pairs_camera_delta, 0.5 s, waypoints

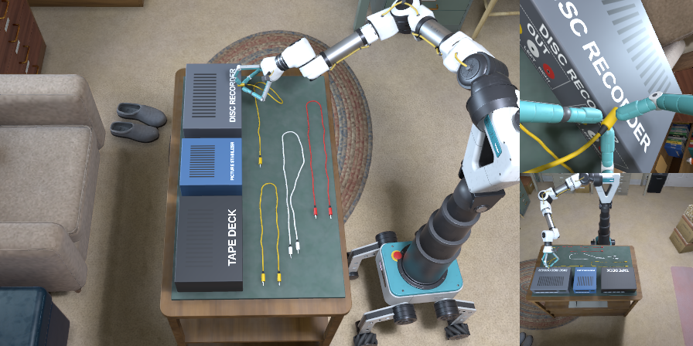R -82 -304 2133, -75 34 57, -35 -93 10, 16, tips 0 -12 166, 16 9 165, -11 8 167. Base. Camera 1785, 2 -50 -86

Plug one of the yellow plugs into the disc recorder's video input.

position x=+0 y=+2 z=+0 rotation rx=-0.4 ry=-2.8 rz=+1.0 grip=-16 thumb thumb_x=+0 thumb_y=+5 thumb_z=-2 index index_x=-7 index_y=-4 index_z=-1 middle middle_x=+7 middle_y=-5 middle_z=-3 | base forward=+0 left=+0 turn_left=+0.0
